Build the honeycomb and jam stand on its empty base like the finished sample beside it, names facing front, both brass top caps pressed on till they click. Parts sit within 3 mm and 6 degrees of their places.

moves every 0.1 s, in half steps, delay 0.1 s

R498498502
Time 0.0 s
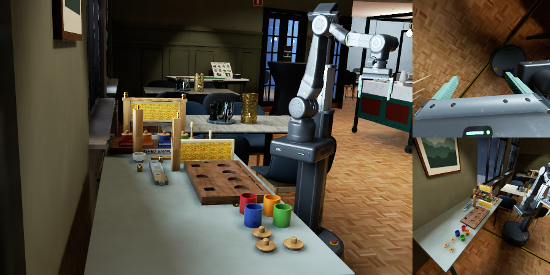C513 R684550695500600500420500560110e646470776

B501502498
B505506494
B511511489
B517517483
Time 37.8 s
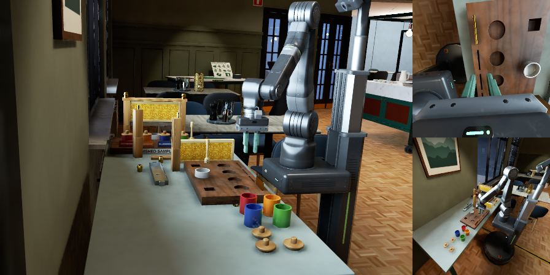C513 R543596624500600499402500480026e594469663

R471502619
R469502619
R469502619
R469502619
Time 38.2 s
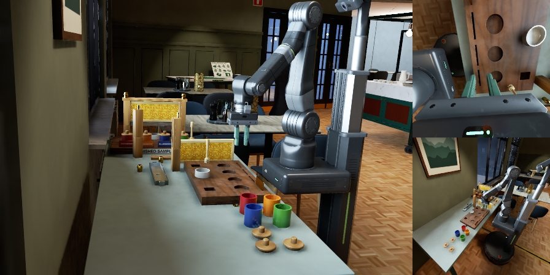C513 R536596650500600499402500480026e595468668

R469504619
R469504619
R469502619
R471502619
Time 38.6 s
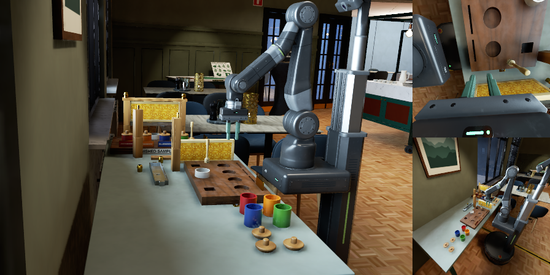C513 R529596676500600499402500481026e590469670

R469504619
R469504619
R469504621
R469502621
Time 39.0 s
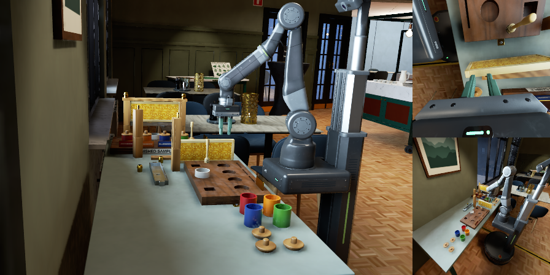C513 R523597702500600499402500481026e578471677

R469502619
R469504619
R469504619502498500500
R469504619
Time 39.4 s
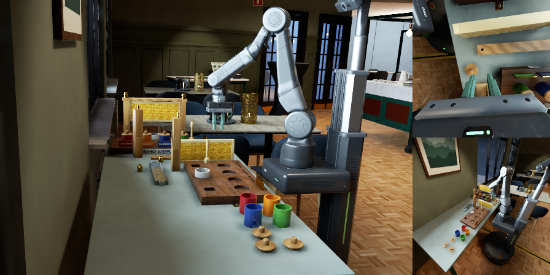C513 R516597728500600499402500480026e567475689

R471504619
R471504617
R471508617
R471516613
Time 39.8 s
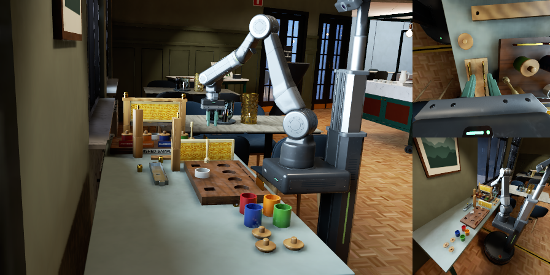C513 R509598754500600499402500480026e557483703

R474532601
R481544581
R488546548
R497538516
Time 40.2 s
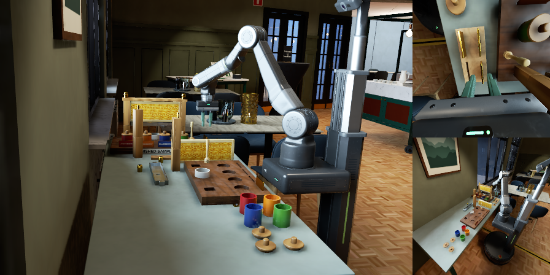C513 R503606775500600499402500480026e549493716

R500520500
hold
hold
hold
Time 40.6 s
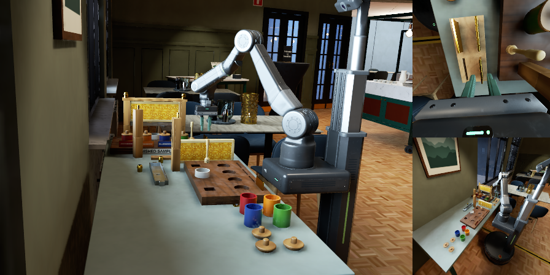C513 R503610776500600500402500480026e548495717

hold
hold
R502498496
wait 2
R502498498
hold
R502504498
R502526498
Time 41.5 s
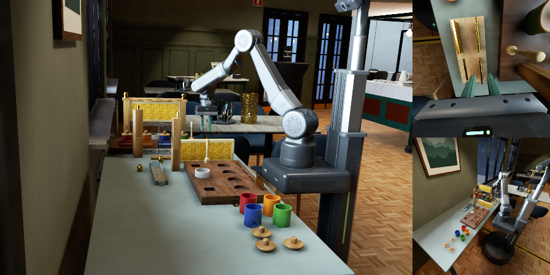C513 R503610776500600500402500480026e548494717

R502546498
R502550500
R502540498500502500474
R502522498
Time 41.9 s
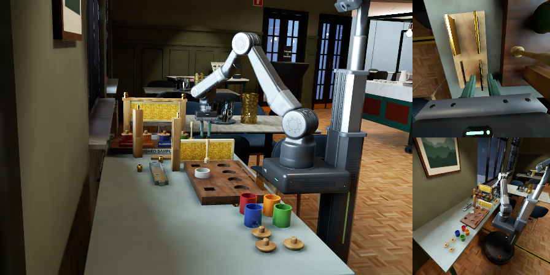C513 R503619776500600500402500480026e544499720

hold
hold
hold
hold
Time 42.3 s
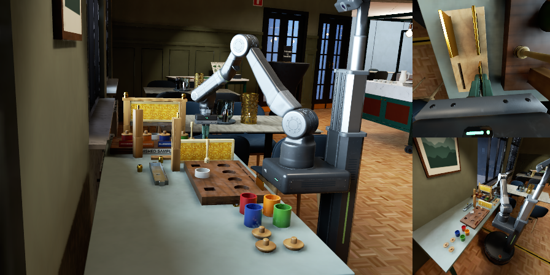C513 R503621776500600500402500480004e543499721

R502490498
R502470498
R502446494
R507418478
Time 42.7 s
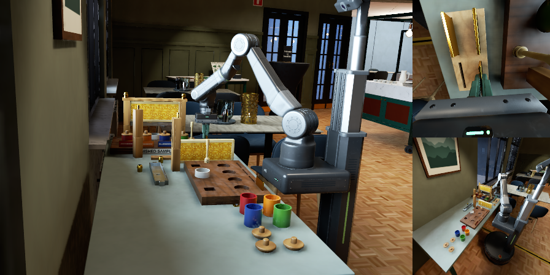C513 R503617776500600500402500480004e546496718

R512406456
R519414429
R526434407
R531454393
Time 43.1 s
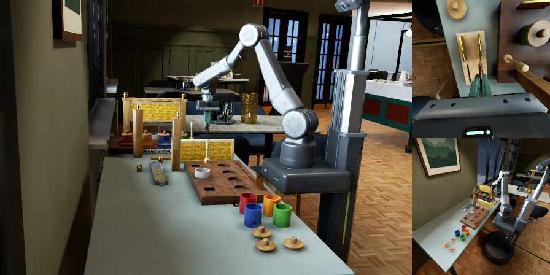C513 R506599764500600500402500481004e557484704

R531468387
R531478385
R531486385
R531492385
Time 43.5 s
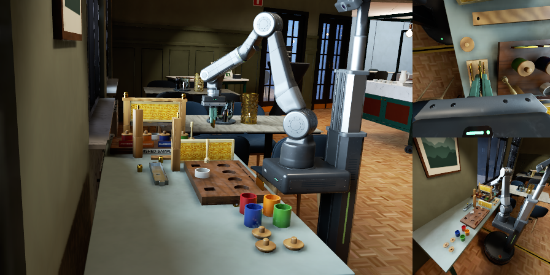C513 R513592739500600500402500480004e569475689

R531496383
R531498381
R531500383
R531502383
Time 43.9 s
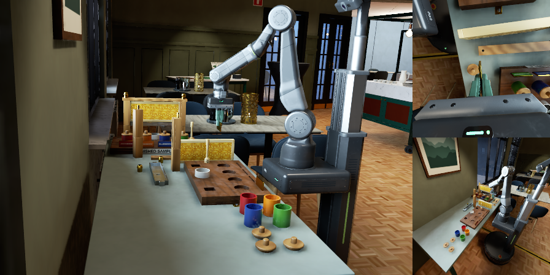C513 R520592713500600500402500480004e581470677

R529502383
R529500383
R531500383
R531502383
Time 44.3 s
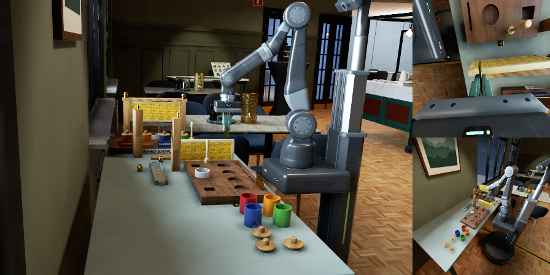C513 R527592688500600501402500481004e593468671

R529502383
R529500383
R529500383
R529502383
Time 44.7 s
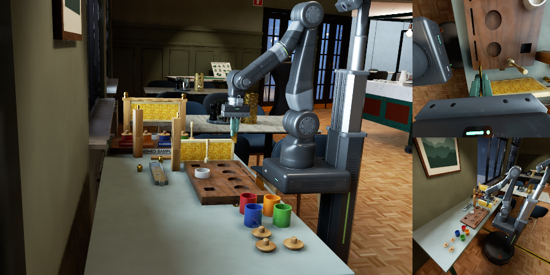C513 R535592662500600501402500481004e600468670

R529506383
R529510383
R527516383
R527526385
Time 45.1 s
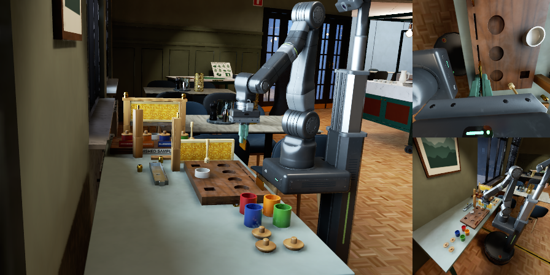C513 R542594637500600501402500480004e597468666

R525540391
R520562411
R515572435
R507562466
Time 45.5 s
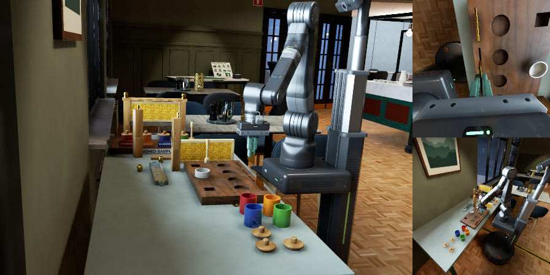C513 R547605616500600500402500480004e587472648

R500544490
R498522498
R500506500500500500500
hold
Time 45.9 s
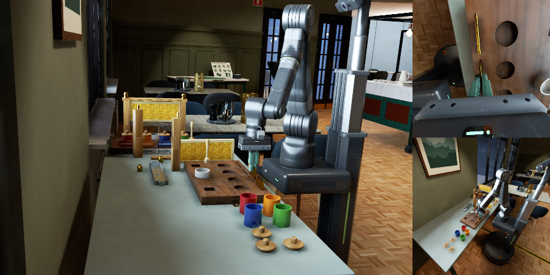C513 R548613613500600500402500481004e584474641

hold
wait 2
R498500504
hold
hold
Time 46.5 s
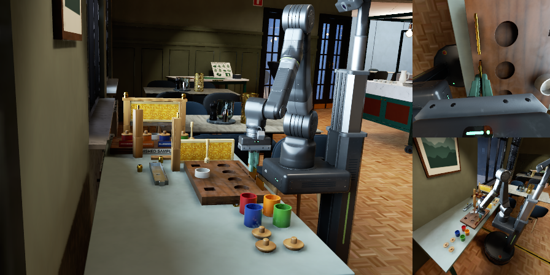C513 R547613613500600500402500480004e583474641

hold
R502502502506500500500
R502504502512500503500
R500506500512500503500
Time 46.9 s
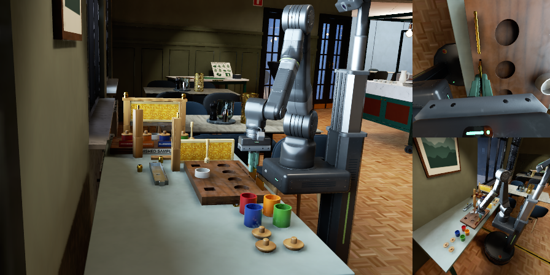C513 R548614614499600505402500481004e583475640

R500508500508500502500
R500508498
R500506496
R500504498494500500500
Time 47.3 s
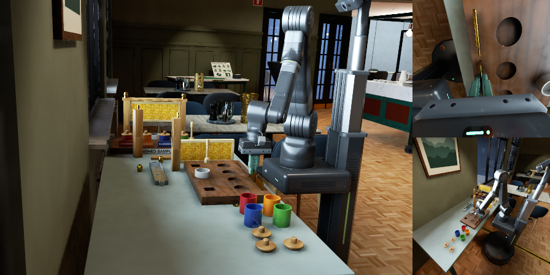C513 R548615613498600508402500481004e582476636

R500504502486500497500
R500506502484500497500
R500508504
R500510504
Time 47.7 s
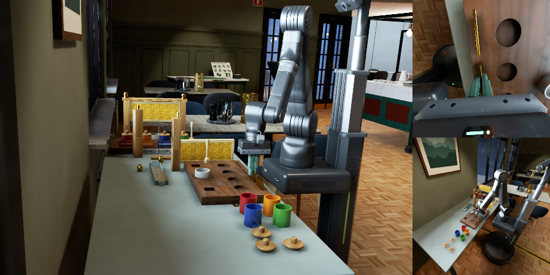C513 R547617613500600500402500481004e582475638

R500510502
R500506502
hold
hold
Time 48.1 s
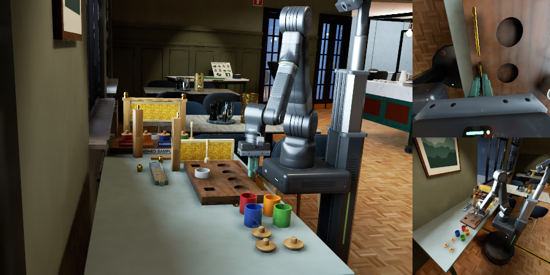C513 R547618613500600500402500481004e580476636

R500500502
hold
hold
hold
R500500500500500500517
hold
hold
R500500502
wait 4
R500494502
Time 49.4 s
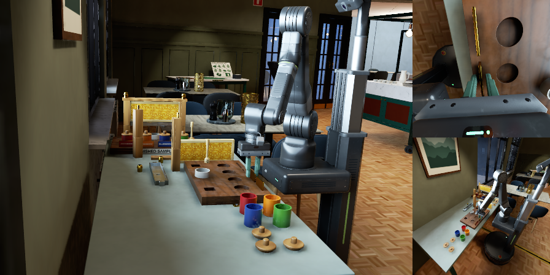C513 R547618613500600500402500481021e580476636

R502472502
R500448508
R497428530
R492420558500500500505
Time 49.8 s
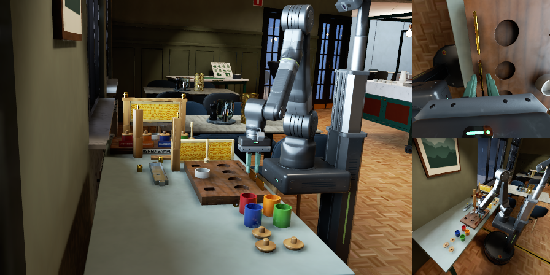C513 R547610615500600500402500480021e587472648

R484434589
R479454611
R479474621
R479486623
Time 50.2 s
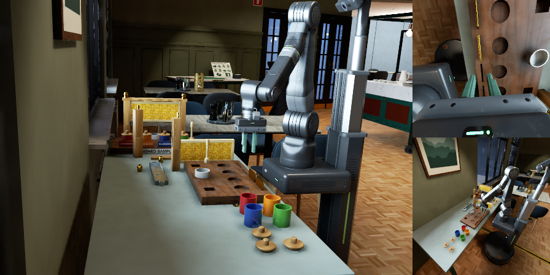C513 R543597635500600499402500480026e597468667

R477494625
R477500625
R477504625
R477504625
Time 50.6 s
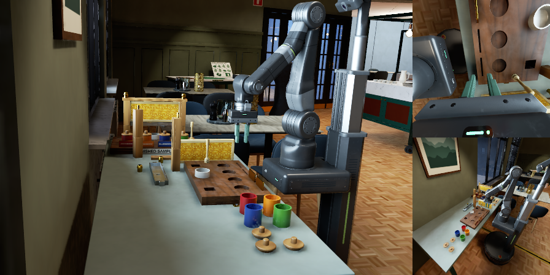C513 R538596662500600499402500481026e599468670

R477504627
R477504627
R477504627
R477504627
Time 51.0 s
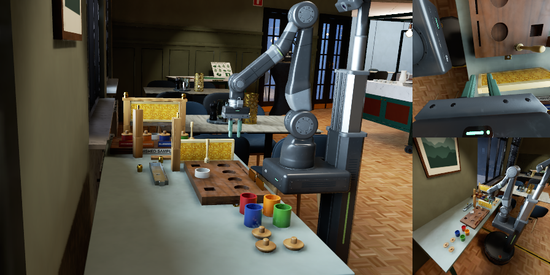C513 R533597690500600499402499481026e590469673

R477504627
R477504627
R475504627
R477504625
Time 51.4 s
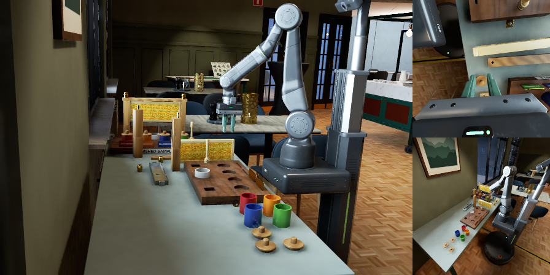C513 R528597718500600499402499481026e577471682

R477508625
R477516623
R479532615
R482546597
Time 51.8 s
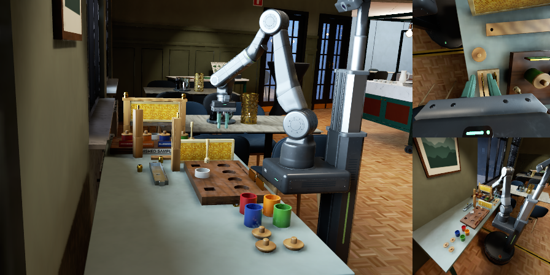C513 R522599745500600499402499481026e565478697

R489550560
R495544524
R498526504
hold
